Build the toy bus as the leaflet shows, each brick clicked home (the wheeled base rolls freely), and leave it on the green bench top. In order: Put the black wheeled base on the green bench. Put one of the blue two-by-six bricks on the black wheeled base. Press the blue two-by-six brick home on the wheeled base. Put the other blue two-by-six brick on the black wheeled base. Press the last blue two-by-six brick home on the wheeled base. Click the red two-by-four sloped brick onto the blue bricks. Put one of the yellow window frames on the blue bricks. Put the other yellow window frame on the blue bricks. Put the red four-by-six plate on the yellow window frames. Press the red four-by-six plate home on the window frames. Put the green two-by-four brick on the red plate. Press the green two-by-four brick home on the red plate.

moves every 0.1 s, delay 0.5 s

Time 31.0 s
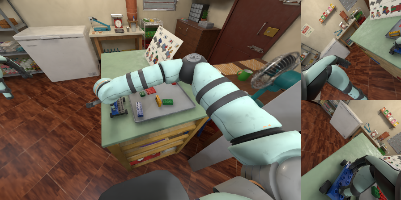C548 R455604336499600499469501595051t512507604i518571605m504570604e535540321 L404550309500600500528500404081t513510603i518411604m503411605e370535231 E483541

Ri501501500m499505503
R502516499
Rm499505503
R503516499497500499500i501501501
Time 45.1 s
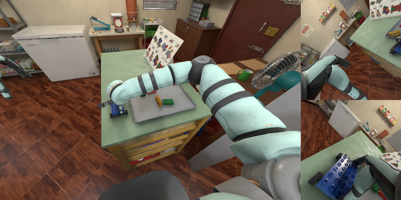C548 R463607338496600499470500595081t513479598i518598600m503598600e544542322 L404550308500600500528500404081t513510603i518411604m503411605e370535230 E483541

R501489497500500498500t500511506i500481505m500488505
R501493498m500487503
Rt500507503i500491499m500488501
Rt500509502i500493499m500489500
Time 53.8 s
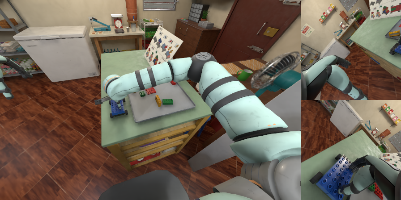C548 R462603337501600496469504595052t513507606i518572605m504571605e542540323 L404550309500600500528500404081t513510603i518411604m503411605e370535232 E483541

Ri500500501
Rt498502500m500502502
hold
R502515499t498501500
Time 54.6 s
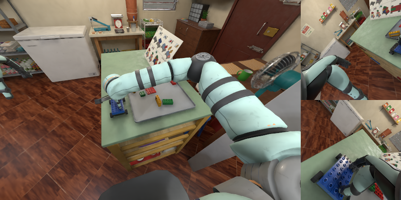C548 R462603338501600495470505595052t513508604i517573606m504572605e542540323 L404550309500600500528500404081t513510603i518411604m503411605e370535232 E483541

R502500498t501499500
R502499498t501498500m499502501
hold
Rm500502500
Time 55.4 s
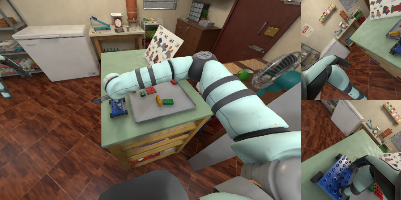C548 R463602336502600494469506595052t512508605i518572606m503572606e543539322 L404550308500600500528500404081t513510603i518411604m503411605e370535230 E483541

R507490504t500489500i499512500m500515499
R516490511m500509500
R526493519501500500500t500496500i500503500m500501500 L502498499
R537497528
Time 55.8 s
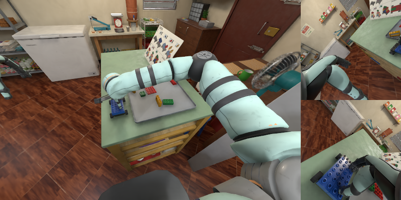C548 R463602336502600493469507595053t512507604i518572606m503572606e543539322 L404550308500600500528500404081t513510603i518411604m503411605e370535230 E483541

R544500534501499500500
R548502536
R548501536501500501500
R547501536502500501500
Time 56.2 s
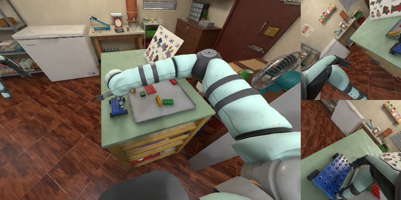C548 R466600339502600493469507595075t512497605i517583605m503586605e547537322 L404550308500600500528500404081t513510603i518411604m503411605e370535230 E483541

R547501536
R547501536501500500500e526502493
R547501536501500500500
R547501536502500500500
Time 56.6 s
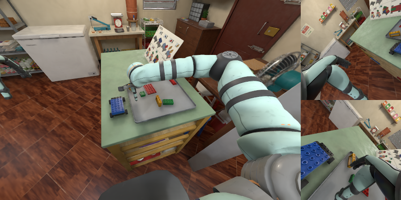C549 R484600353502600494469506595075t513496605i517583605m503584605e564539322 L404550308500600500528500404081t513510603i518411604m503411605e370535230 E483541

R547501536
R547501536501500500500
R546500536502500501500
R543500533
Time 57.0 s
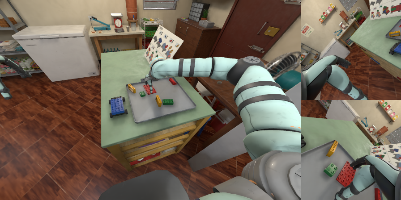C548 R504601369501600496468504595075t513496605i517583605m503583605e579541319 L404550308500600500528500404081t513510603i518411604m503411605e370535230 E483541

R539501529
R528501520
R516499512502500500500
R507499505
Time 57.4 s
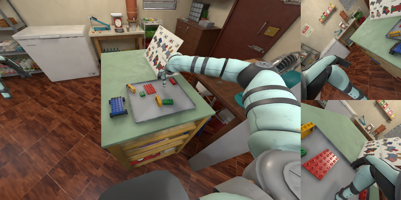C548 R525602386501600497468503595075t513496605i517583605m503583605e587543316 L404550308500600500528500404081t513510603i518411604m503411605e370535230 E483541

hold
hold
hold
hold
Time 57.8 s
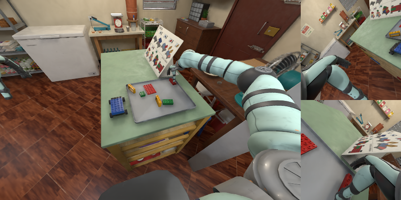C549 R541602399500600498468502595075t513496605i517583605m503583605e588547315 L404550308500600500528500404081t513510603i518411604m503411605e370535229 E483541

hold
hold
R499498498
hold
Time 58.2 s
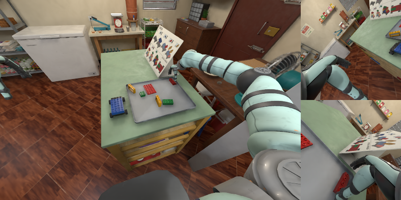C548 R543603401500600500468500595075t513496605i517583605m503583605e588547316 L404550308500600500528500404081t513510603i518411604m503411605e370535230 E483541

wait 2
R504499501500499500500
R508499503500497499500
R510499504500497500500
R510501505500497500500
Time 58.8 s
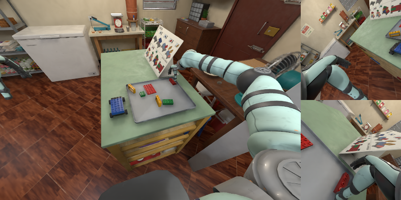C548 R543602400500600500468500595075t513496605i517583605m503583605e588547316 L404550308500600500528500404081t513510603i518411604m503411605e370535230 E483541

R506505503
R502509500
R501513498
R500516498
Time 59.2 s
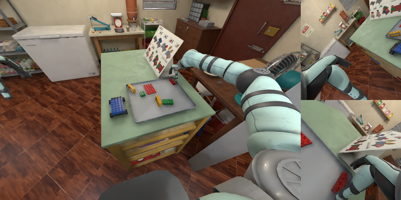C548 R545603402500600500465500594075t513496605i517583605m503583605e588548316 L404550308500600500528500404081t513510603i518411604m503411605e370535230 E483541

R500517498
R500515499e494506502
R501510499
R500504499t500502500i500498500m500497500
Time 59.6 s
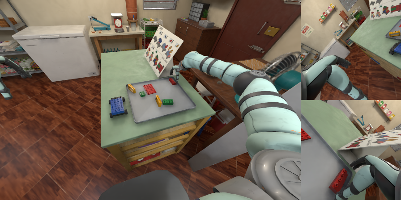C549 R547606403500600500463501593075t513496605i517583605m503583605e587550316 L404550308500600500528500404081t513510603i518411604m503411605e370535230 E483541

R499501499t500504500i500495500m500495500
R499500500t500504500m500495500
Rt500504500i501496500m500495500
Rt500504500i501496500m500495500
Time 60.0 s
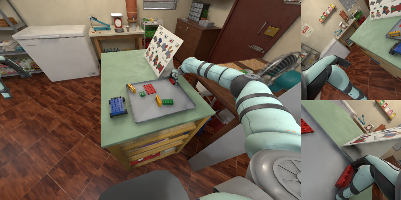C549 R547614403500600499463501593075t513496605i517583605m503583605e586553316 L404550308500600500528500404081t513510603i518411604m503411605e370535230 E483541

Rt500504500i500496500m500495500
Rt500501500i500496500m500499500
R500498499t499500500i500501500
R499494498500499500500t500514500i500492500m500495500
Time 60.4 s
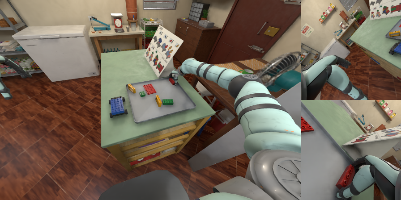C548 R547615404500600500463500593066t513500605i517579605m503578605e586554317 L404550308500600500528500404081t513510603i518411604m503411605e370535230 E483541

R497488497500498500500t501529497i499483499m500491499
R489482493500495500500t503539493i499475497m500487498
R479479487500491500500m500486498
R468482480500485500500t503538492i500474496m500484497
R459487475500481500500
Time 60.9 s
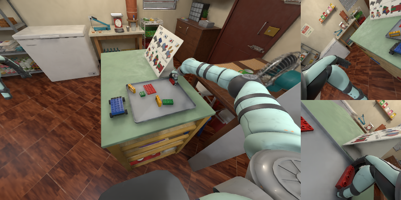C549 R547615403500600500463501593062t513501605i518576605m503575605e585554317 L404550308500600500528500404081t513510603i518411604m503411605e370535230 E483541

R454490473500479500500
R452491472499477500500
R452491472499477501500e485500506
R452491471499477501500
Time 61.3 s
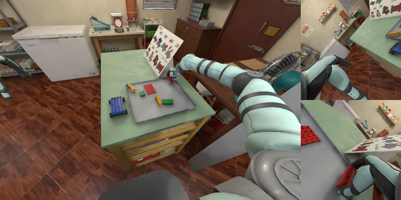C549 R540608400500600500453500589057t513504605i517574605m503575605e587551316 L404550308500600500528500404081t513510603i518411604m503411605e370535229 E483541

R452491471499478500500
R452491471500478500500
R452491471500477501500
R453491472499477501500
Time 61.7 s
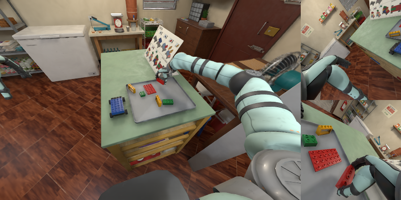C549 R520604388501600500427501569057t513504605i518574605m503574605e585551317 L404550308500600500528500404081t513510603i518411604m503411605e370535230 E483541

R453491472499478500500
R453492472500478500500
R453492472500478500500
R453491472499478500500e453499500
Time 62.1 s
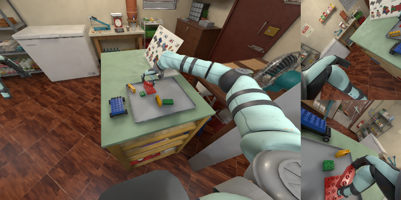C549 R498600376501600500408501540057t513504605i518574605m503574605e577551320 L404550308500600500528500404081t513510603i518411604m503411605e370535230 E483541

R455494473499479501500
R459498475500481501500
R469505480500485500500
R480510486500490500500
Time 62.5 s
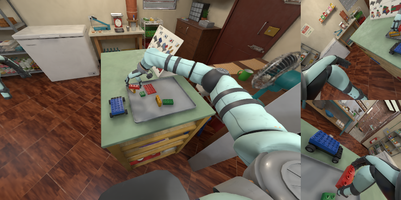C549 R477597364501600500400501506057t513504605i518574605m503574605e562553323 L404550308500600500528500404081t513510603i518411604m503411605e370535230 E483541

R491509492501495501500
R498506497
R501503499
R502500499500500500500
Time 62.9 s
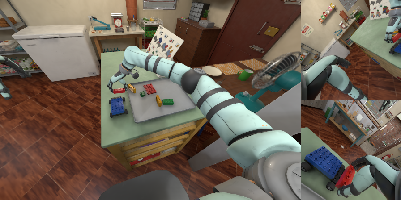C549 R458596353501600499403501476057t513504605i518574605m503574605e542553322 L404550308500600500528500404081t513510603i518411604m503411605e370535230 E483541

hold
hold
hold
hold
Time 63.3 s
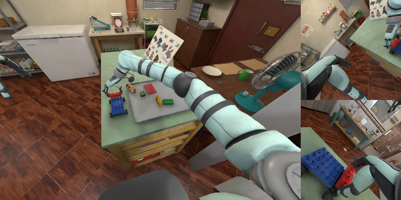C549 R454600351501600499405501469057t513504605i518574605m503574605e535556320 L404550308500600500528500404081t513510603i518411604m503411605e370535230 E483541

R503498499
R504498499
hold
hold
hold
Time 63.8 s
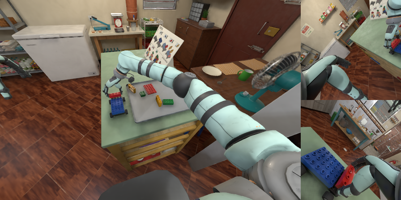C549 R454601351501600499405501469057t513504605i518574605m503574605e535556320 L404550308500600500528500404081t513510603i518411604m503411605e370535230 E483541

R501500499i499475496m501486498
R501503500501499500500
R501505500502499500500
R501506499
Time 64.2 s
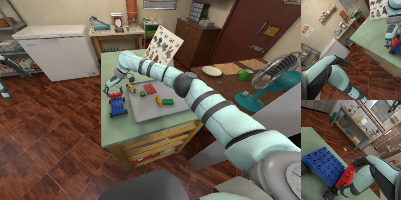C549 R454601351501600499405501469057t513504605i518574605m503574605e536556320 L404550308500600500528500404081t513510603i518411604m503411605e370535230 E483541

R501506498501500501500
R502506498
R502505498
R502504498
R502504498
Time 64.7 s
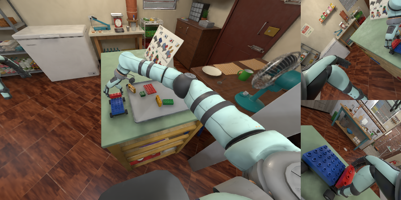C549 R454602351501600501405501468057t513504605i518574605m504574605e535557320 L404550308500600500528500404081t513510603i518411604m503411605e370535230 E483541

R502504498
R502504499
R502506499
R502508499
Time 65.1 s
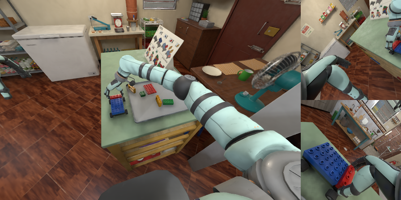C549 R454606351500600501405501468057t513504605i518574605m504574605e536559319 L404550308500600500528500404081t513510603i518411604m503411605e370535230 E483541

R502510500
R502512500
R502513500
R502512500
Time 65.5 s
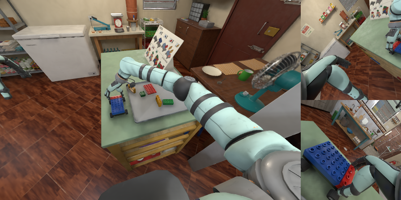C548 R454607351500600502405501468057t513504605i518574605m504574605e536560320 L404550308500600500528500404081t513510603i518411604m503411605e370535230 E483541

R502512500
hold
hold
hold
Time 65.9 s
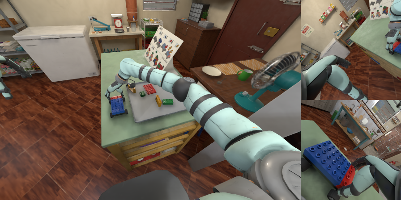C548 R454609351500600502405500468057t513503605i518573605m504574605e535561320 L404550308500600500528500404081t513510603i518411604m503411605e370535231 E483541

hold
R503505500
R503502500t502530496i499482498m500490499
R502501500t500510500i500494500m500496500
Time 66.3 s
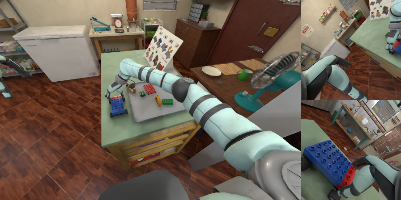C548 R453609351500600502405501468057t513503605i518573605m504573604e534562320 L404550309500600500528500404081t513510603i518411604m503411605e370535231 E483541

R502499499t500499500i501500500m500500499
Rt500499500i500501500m500501500
Rt500498500i500501500m500501500
Rt500498500i500502500m500502500
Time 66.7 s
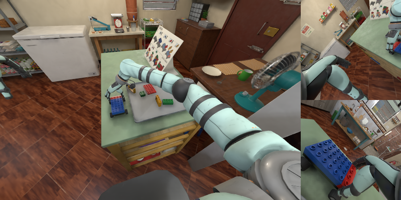C548 R454609351500600502405500468057t513503605i518573605m504573604e535562320 L404550308500600500528500404081t513510603i518411604m503411605e370535231 E483541

Rt500495500i500506500m500505500
Rt500493500i500509501m500510501
Rt500495500i500507500m500507501
Rt500498500m500505501
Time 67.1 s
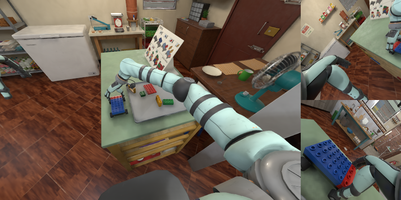C549 R454609350500600501405501468061t513501604i518575605m504575604e536561319 L404550308500600500528500404081t513510603i518411604m503411605e370535230 E483541

R501498499t500499500i500501500m500503500
R502493499
R503487499t500501501i500504499m499500500
R503477500t500507501i500499500m500497500e500485502
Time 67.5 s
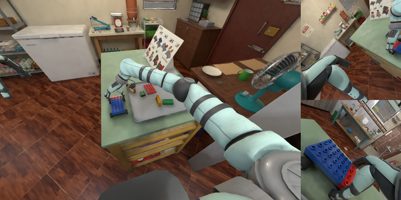C549 R454609350500600501405501468072t513496605i518582605m504580605e536561319 L404550308500600500528500404081t513510603i518411604m503411605e370535230 E483541

R503470501500502500500t500502500i499500500m500498500
R505472504500507500500t500504501i500498500
R509479509500514500500t500510502i500494501m500497500
R513490516499522500500t500499500i500501500m500499500
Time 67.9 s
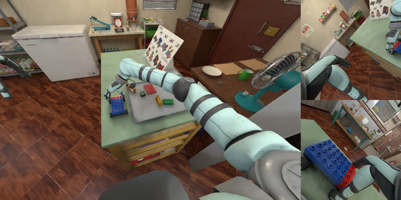C549 R454608350500600501405501468079t513493604i518584606m504586605e536561319 L404550308500600500528500404081t513510603i518411604m503411605e370535230 E483541

R517499522499528501500t500495499i500502499m500501500
R519503524500532501500
R519504524500533500500
R519504525500533500500
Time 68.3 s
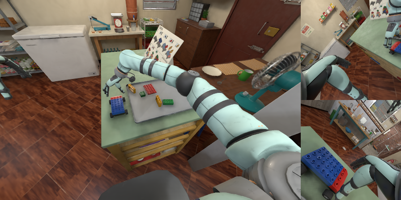C548 R455598352501600502404501473075t513496605i517584606m503584605e538554321 L404550308500600500528500404081t513510603i518411604m503411605e370535230 E483541

R519504524500533501500e509487501
R518504522500531501500
R516503520501527501500
R512501515501520500500
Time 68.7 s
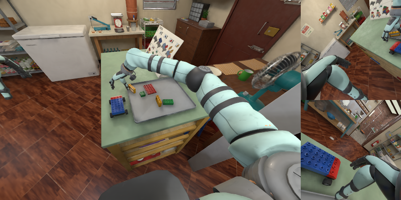C549 R461597361501600500401501513075t513496605i518583605m503584605e548551323 L404550308500600500528500404081t513510603i518411604m503411605e370535230 E483541

R508500508500512500500
R504499503500505500500
hold
hold
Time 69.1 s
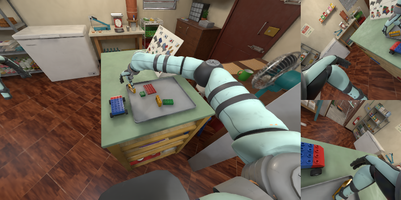C549 R469599372500600499419501559077t513494605i518584605m503584605e552545323 L404550308500600500528500404081t513510603i518411604m503411605e370535230 E483541

hold
hold
hold
R501499498
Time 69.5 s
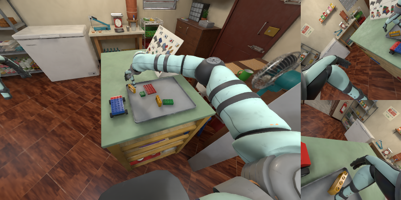C549 R473600377500600500433500574077t513494605i518584605m503584605e552544323 L404550308500600500528500404081t513510603i518411604m503411605e370535229 E483541

hold
R501499499
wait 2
R501502499
R502507499
R502511499
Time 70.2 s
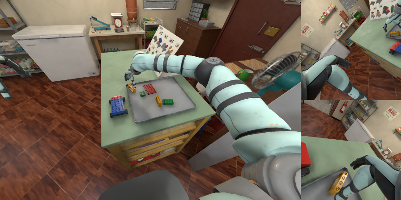C549 R472600377500600500433500574077t513494605i518584605m503584605e552544323 L404550308500600500528500404081t513510603i518411604m503411605e370535230 E483541

R502513499
R502512499
R501511499
R501508499
R501504499
